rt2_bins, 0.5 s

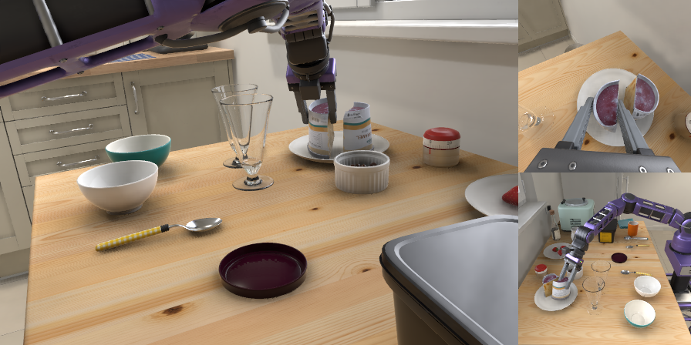R 669 323 83, 39 48 -78, 78 -62 1, 42. Camera 224 -433 293, 36 87 -34, 91 -40 -7

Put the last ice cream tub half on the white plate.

0 131 131 126 128 128 128 132
